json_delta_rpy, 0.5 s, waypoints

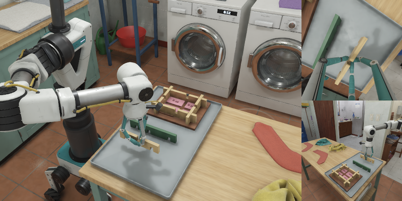R 487 -190 60, 0 0 -100, -4 -100 0, 7, tips 0 -18 200, 4 3 200, -5 3 200. Base. Camera 902 -824 857, -38 68 -62, 89 46 -4

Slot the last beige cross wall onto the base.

{"arm": {"position": {"x": 20.9, "y": 112.1, "z": 40.0}, "rotation": {"roll": 0.4, "pitch": 0.1, "yaw": -33.4}, "grip": 0.00, "thumb": {"thumb_x": 0.0, "thumb_y": 6.9, "thumb_z": -1.6}, "index": {"index_x": -7.7, "index_y": -5.7, "index_z": -3.2}, "middle": {"middle_x": 6.8, "middle_y": -4.5, "middle_z": -2.8}}, "base": {"forward": 0.0, "left": 0.5, "turn_left": 0.0}}
